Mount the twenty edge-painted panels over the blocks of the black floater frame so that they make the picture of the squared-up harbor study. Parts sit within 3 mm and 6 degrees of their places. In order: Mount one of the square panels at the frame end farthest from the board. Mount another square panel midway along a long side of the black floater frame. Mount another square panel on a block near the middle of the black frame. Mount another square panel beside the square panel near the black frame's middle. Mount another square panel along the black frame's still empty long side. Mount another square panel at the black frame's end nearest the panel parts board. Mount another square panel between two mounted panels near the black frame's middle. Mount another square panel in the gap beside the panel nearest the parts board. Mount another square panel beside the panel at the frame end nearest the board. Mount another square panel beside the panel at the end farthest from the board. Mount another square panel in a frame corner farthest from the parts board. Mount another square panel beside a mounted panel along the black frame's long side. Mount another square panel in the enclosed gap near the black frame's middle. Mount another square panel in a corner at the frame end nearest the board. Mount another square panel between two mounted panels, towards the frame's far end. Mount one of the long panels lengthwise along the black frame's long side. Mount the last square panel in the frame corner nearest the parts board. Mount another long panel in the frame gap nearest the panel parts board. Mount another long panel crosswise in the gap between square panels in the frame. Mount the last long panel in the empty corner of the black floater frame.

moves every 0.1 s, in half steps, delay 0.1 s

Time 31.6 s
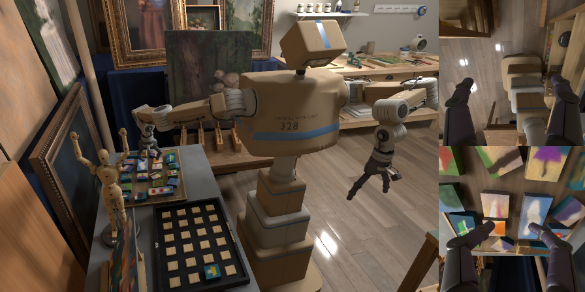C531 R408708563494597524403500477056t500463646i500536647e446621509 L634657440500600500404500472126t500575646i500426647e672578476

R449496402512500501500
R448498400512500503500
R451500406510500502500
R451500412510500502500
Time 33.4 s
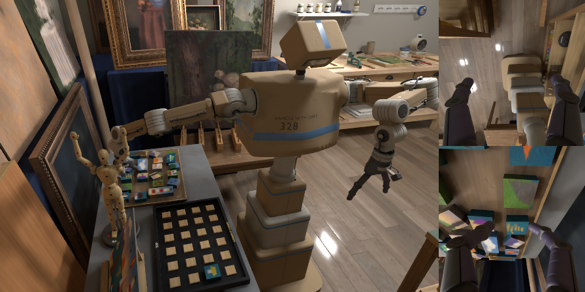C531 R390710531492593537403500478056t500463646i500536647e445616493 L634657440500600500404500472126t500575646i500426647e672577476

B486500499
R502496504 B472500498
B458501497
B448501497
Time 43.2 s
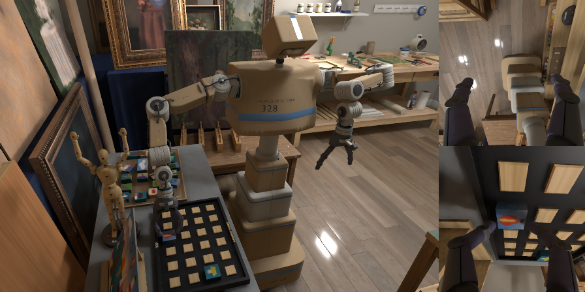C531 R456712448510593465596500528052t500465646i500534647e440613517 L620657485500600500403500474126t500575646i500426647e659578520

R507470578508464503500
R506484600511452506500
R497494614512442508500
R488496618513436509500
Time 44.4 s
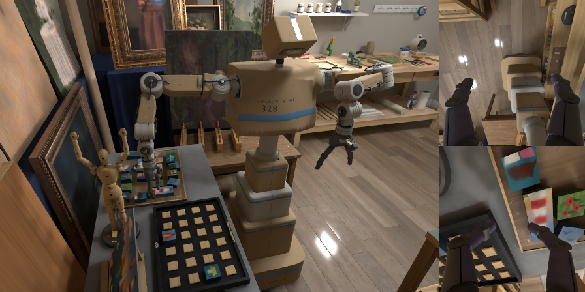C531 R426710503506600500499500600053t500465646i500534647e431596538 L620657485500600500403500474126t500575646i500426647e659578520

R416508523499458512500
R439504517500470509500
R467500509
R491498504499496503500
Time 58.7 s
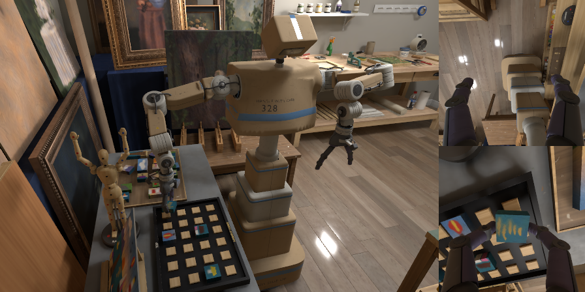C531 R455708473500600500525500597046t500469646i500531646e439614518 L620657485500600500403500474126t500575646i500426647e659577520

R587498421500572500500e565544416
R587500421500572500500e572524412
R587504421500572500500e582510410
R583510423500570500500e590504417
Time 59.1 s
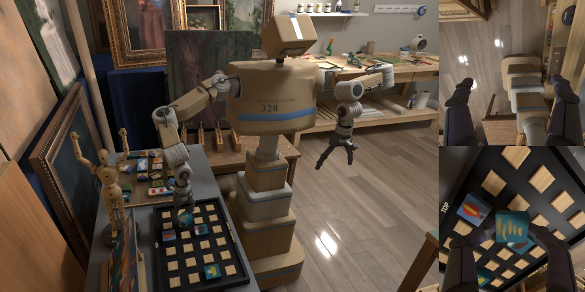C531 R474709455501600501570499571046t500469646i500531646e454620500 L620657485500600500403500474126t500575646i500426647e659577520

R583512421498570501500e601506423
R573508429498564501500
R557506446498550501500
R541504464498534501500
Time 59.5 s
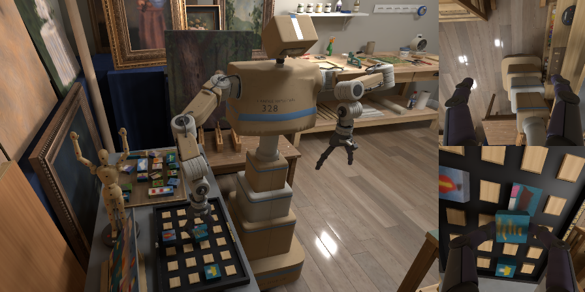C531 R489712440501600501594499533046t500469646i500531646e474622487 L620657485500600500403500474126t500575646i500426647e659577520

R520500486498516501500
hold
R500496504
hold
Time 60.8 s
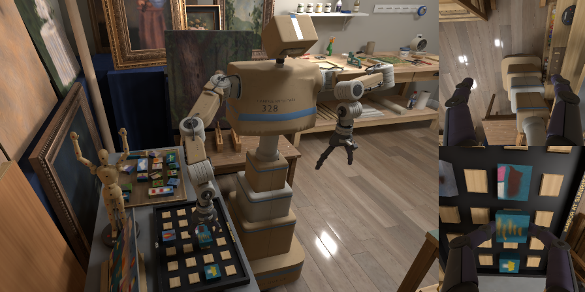C531 R491713438500600500597500526046t500469646i500531646e478623485 L620657485500600500403500474126t500575646i500426647e659577520

R501522506
R501522506
R502516505
R502510505
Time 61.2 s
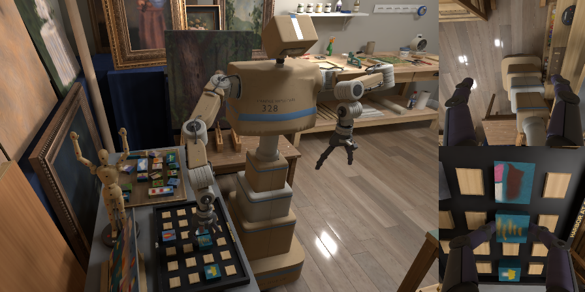C531 R491718438500600500597500525046t500469646i500531646e481625485 L620657485500600500403500474126t500575646i500426647e659577520

R500504504
hold
hold
R502496505
Rt500507499i500490498
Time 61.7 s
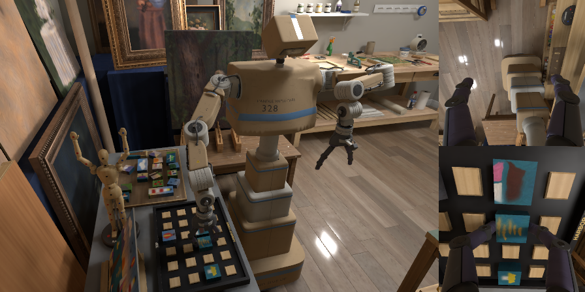C531 R491719438500600500597500525046t500469646i500531646e482626485 L620657485500600500403500474126t500575646i500426647e659577520

Rt500502500i500496500
Rt500499500i500501500
R502486505t500497500i500503500
R500478504t500496500i500504500
R500470504
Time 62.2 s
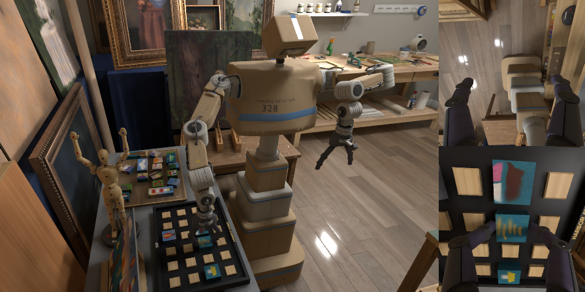C531 R491717438500600500597500525052t500465646i500534647e480625485 L620657485500600500403500474126t500575646i500426647e659577520

R500464509
R487458525t500499500
R468458545i500501500
R446470569500500500500e410472543
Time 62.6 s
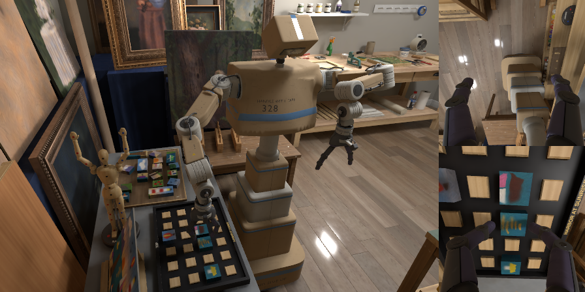C531 R488710442500600500597500525056t500464646i500536647e470622489 L620657485500600500403500474126t500575646i500426647e659577520

R428484588e401468558
R419492598
R414496596
R409496590
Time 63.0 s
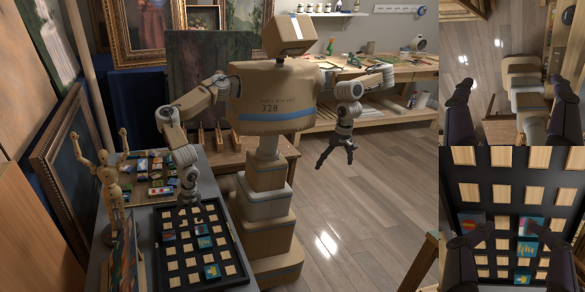C531 R471708461500600499597501525056t500463646i500536647e449616504 L620657485500600500403500474126t500575646i500426647e659577520

R405498587
R402498584
R399496579
R395496574
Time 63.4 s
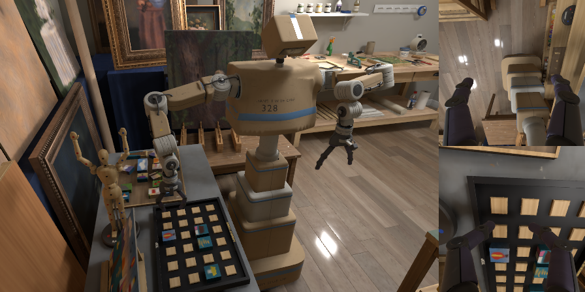C531 R450708478500600500597500525056t500463646i500536647e437608521 L620657485500600500403500474126t500575646i500426647e659577520

R392496571
R391496565
R387496565
R386498558
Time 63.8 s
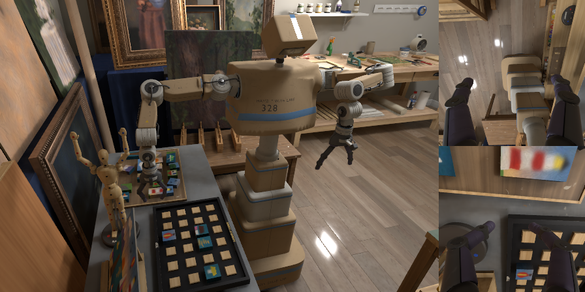C531 R423708493500600500597500525056t500463646i500536647e433600532 L620657485500600500403500474126t500575646i500426647e659577520

R384500555
R385504548
R388508544
R409508532
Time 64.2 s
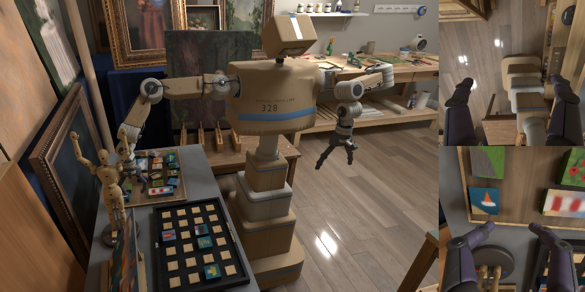C531 R401710502501600500597499525056t500463646i500536647e433602531 L620657485500600500403500474126t500575646i500426647e659577520

R436504523
R466500513
hold
hold
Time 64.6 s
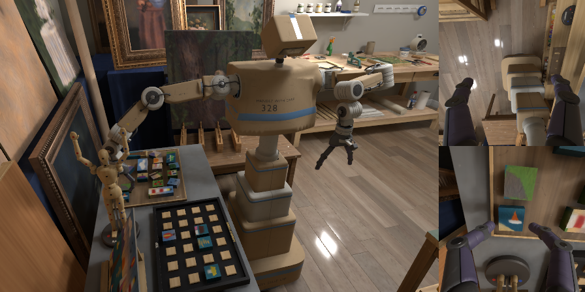C531 R392711504501600500597499525056t500463646i500536647e434607529 L620657485500600500403500474126t500575646i500426647e659577520

R503498503501500502500
hold
hold
hold
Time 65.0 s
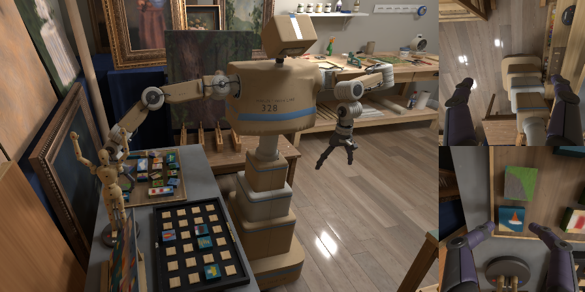C531 R392711504500600500597500525056t500463646i500536647e434607529 L620657485500600500403500474126t500575646i500426647e659577520

hold
hold
hold
R503498501
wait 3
R502512504
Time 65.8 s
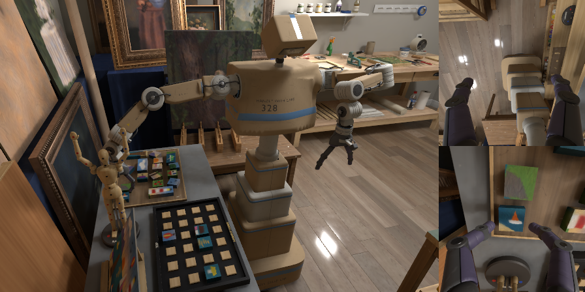C531 R392711504500600500597500525056t500463646i500536647e434607529 L620657485500600500403500474126t500575646i500426647e659577520

R501528502498502501500
R501536502
R501532502
R502520504500500500500
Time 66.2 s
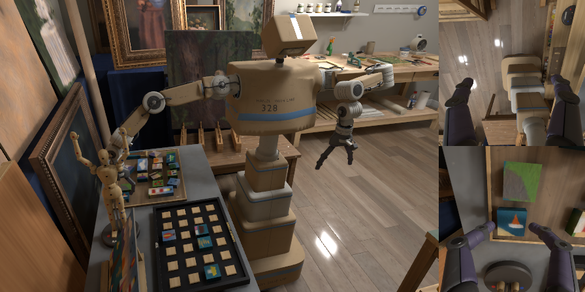C531 R392718504500600500597500525056t500463646i500536647e435613526 L620657485500600500403500474126t500575646i500426647e659577520

R502510504
hold
R503498503
hold
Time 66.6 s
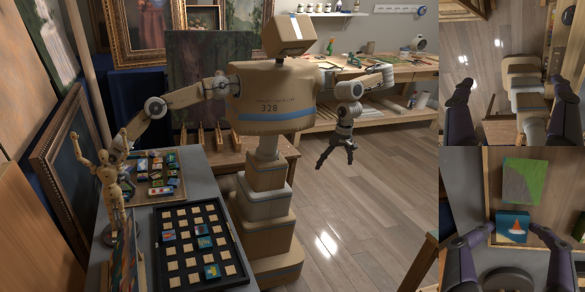C531 R392720504500600500597500524056t500463646i500536647e436615526 L620657485500600500403500474126t500575646i500426647e659577520

hold
Rt500505500i500495500
hold
Rt500505500i500495500
Rt500505500i500495500
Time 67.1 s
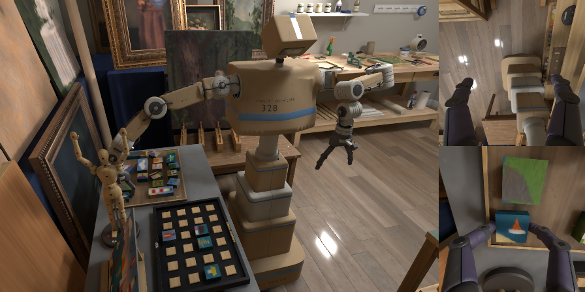C531 R392720504500600500597500524048t500468646i500532647e436615526 L620657485500600500403500474126t500575646i500426647e659577520

Rt500503499i500496499
Rt500505499i500490498
Rt500509498i500485497
Ri500486497
R502490504t500510498i500486497
R502482504
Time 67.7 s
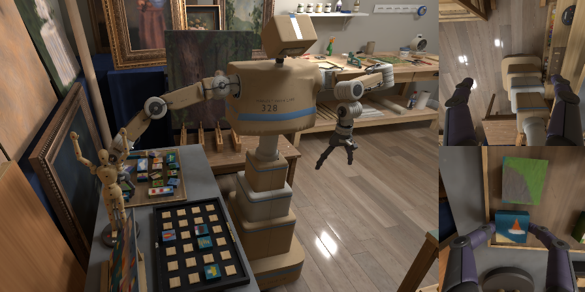C531 R392720504500600500597500524046t500469646i500531647e436615526 L620657485500600500403500474126t500575646i500426647e659577520

R503470503
R503460501
R515456500500496500500
R540458495500488500500
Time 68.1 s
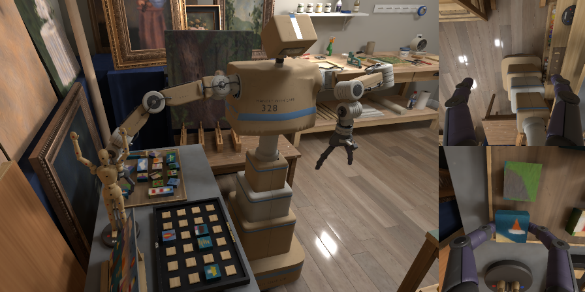C531 R393713504500600500597500526046t500469646i500531647e434608528 L620657485500600500403500474126t500575646i500426647e659577520

R569464488500478500500
R598474480500468500500
R615484472502460499500
R621492467501458497500
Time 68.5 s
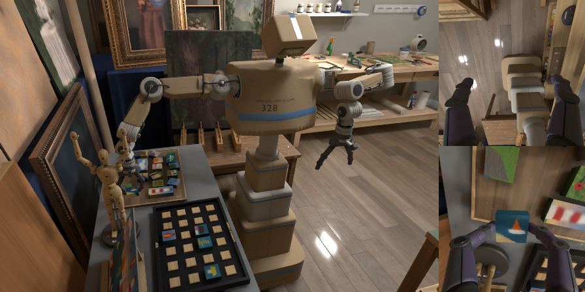C531 R411708499499600500589501546046t500469646i500531647e432598534 L620657485500600500403500474126t500575646i500426647e659577520

R621496461499456498500
R622498458499456498500
R618498455502458499500
R619498453502456499500
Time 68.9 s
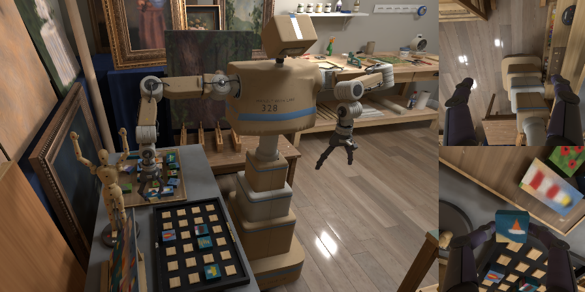C531 R436708490499600500570501572046t500469646i500531647e433600530 L620657485500600500403500474126t500575646i500426647e659577520

R617498447499456498500
R615498443499456498500
R611496441500458500500e537546426
R612496438500456500500e550544416
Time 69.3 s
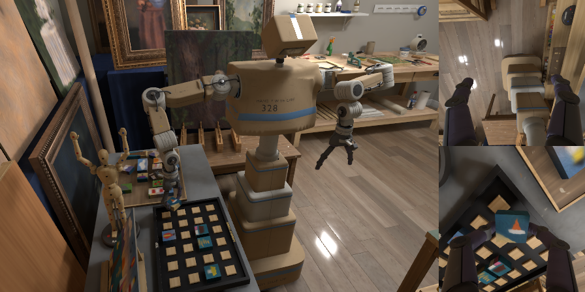C531 R461708478500600500543500590046t500469646i500531647e438610518 L620657485500600500403500474126t500575646i500426647e659577520

R607494432500456500500
R604498433500458500500
R602502430500458500500
R600508426500456500500e593518414
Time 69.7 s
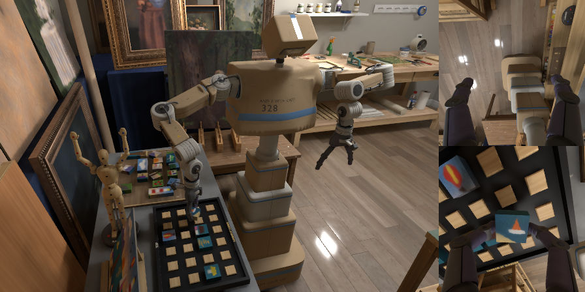C531 R483708463500600500512500599046t500469646i500531647e452618501 L620657485500600500403500474126t500575646i500426647e659577520

R597512423498458501500
R592510421498460501500
R581510432498464501500
R561506446498472501500
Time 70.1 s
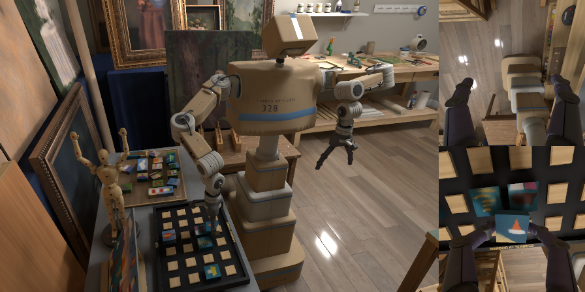C531 R502712446500600501483499598046t500469646i500531647e474620486 L620657485500600500403500474126t500575646i500426647e659577520

R538502467498482501500
R517498488
hold
hold
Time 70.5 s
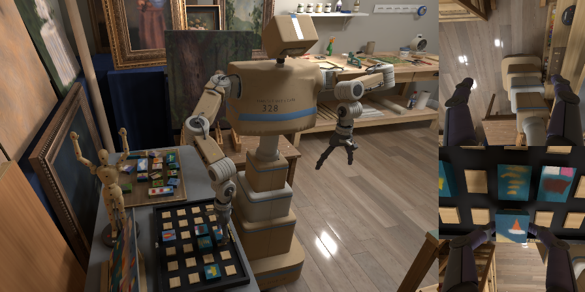C531 R507712442500600500475500597046t500469646i500531647e482620483 L620657485500600500403500474126t500575646i500426647e659577520

hold
hold
hold
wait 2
R500506504500498500500
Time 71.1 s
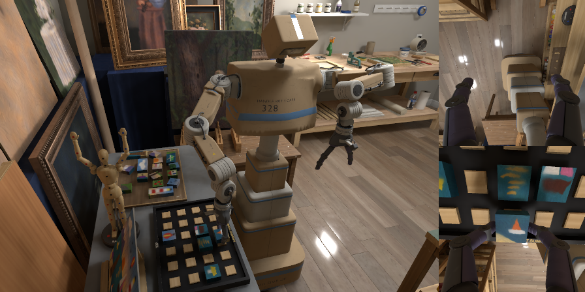C531 R507712442500600500475500597046t500469646i500531647e482620483 L620657485500600500403500474126t500575646i500426647e659577520

R498516505
R500522504
R502522504
R502516504
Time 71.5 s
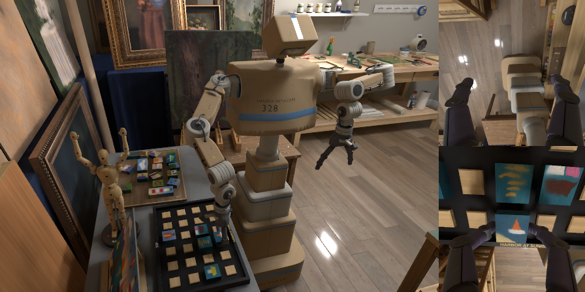C531 R507717442500600500474500597046t500469646i500531647e483623484 L620657485500600500403500474126t500575646i500426647e659577520

R500512504
R500504504
hold
hold
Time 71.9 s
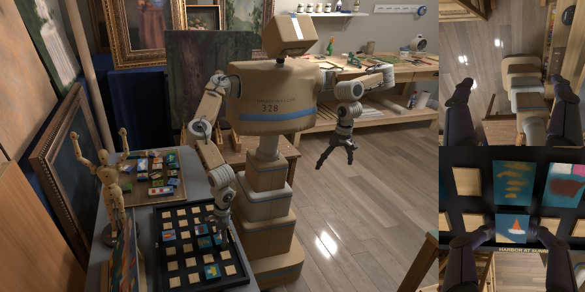C531 R507719442500600500474500597046t500469646i500531647e484624484 L620657485500600500403500474126t500575646i500426647e659577520

Rt500505499i500493499
Rt500499500i500499500
Rt500498500i500502500
Rt500496500i500504500
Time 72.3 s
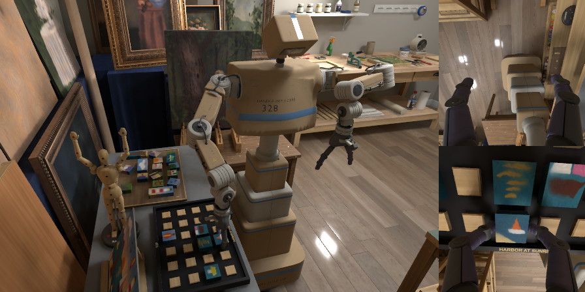C531 R507719442500600500474500597049t500467646i500532647e484624484 L620657485500600500403500474126t500575646i500426647e659577520

Rt500496500i500505500
Rt500497500
hold
hold
R501492502
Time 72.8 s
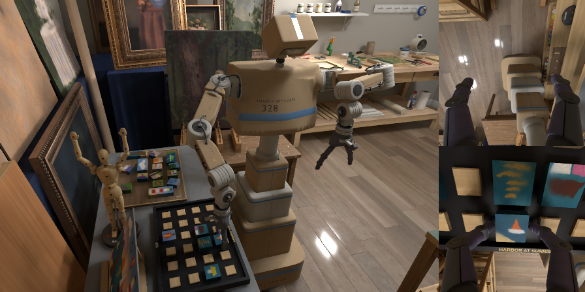C531 R507719442500600500474500597057t500463646i500536647e484624484 L620657485500600500403500474126t500575646i500426647e659577520

R502484504
R502476504
R500468504
R494462516500504500500
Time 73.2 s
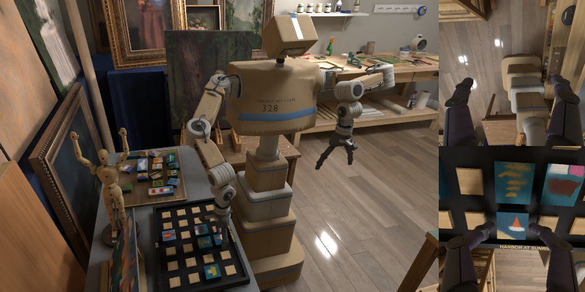C531 R507716442500600500474500597057t500463646i500537647e482622484 L620657485500600500403500474126t500575646i500426647e659577520

R483458536500512500500
R467462559500524500500e431480522
R455476584500534500500e414482539
R445490602502542499500e411490551
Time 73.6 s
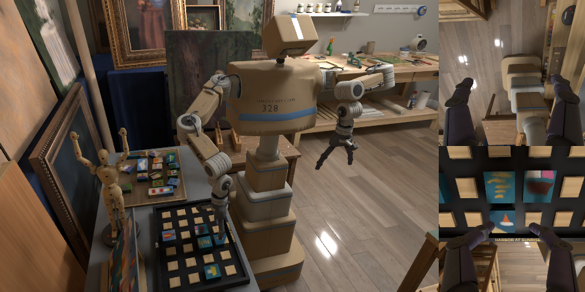C531 R502709450500600499486501599057t500463646i500537647e467618489 L620657485500600500403500474126t500575646i500426647e659577520

R442496610502544499500
R441498608502544499500
R440498609502546499500
R441498606502544499500
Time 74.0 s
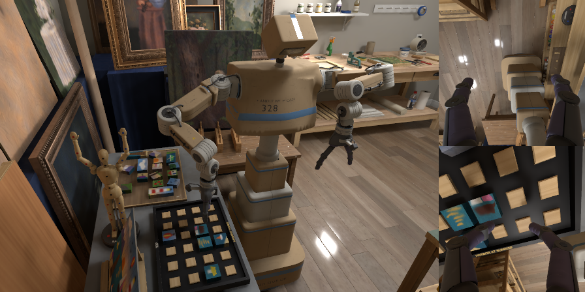C531 R489708472499600499518501598057t500463646i500537647e449616504 L620657485500600500403500474126t500575646i500426647e659577520

R441498608502544499500
R441498608502544499500
R439498607502544499500
R440498609502544499500
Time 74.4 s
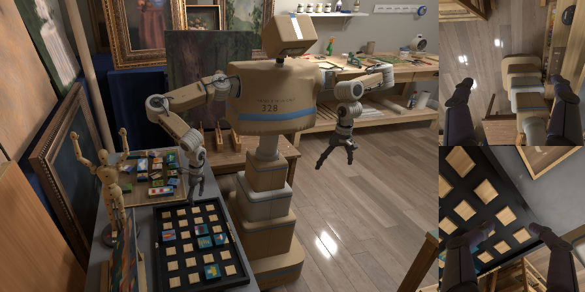C531 R476708495499600500549501587057t500463646i500537647e436608522 L620657485500600500403500474126t500575646i500426647e659577520

R441496606499544498500
R439496607499546498500
R439496607500544500500
R440498609502544499500e495442571
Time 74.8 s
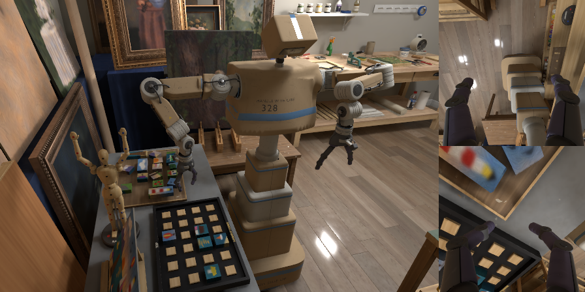C531 R463708517500600500575501566057t500463646i500537647e431595538 L620657485500600500403500474126t500575646i500426647e659577520

R441502606499544498500e500450564
R442506603499544498500e503462551
R443508601500542500500e503474536
R450510589500538500500e502488528
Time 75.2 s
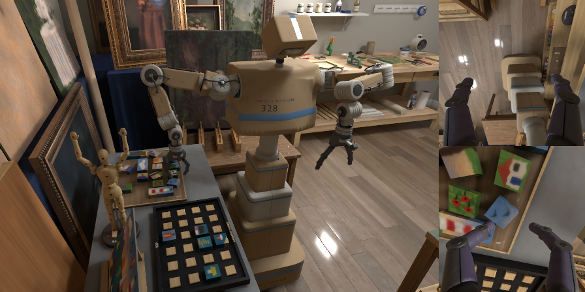C531 R450710540500600500592500539057t500463646i500537647e432586550 L620657485500600500403500474126t500575646i500426647e659578520

R462508570498528501500
R476504544500518500500
R489498520500508500500
hold
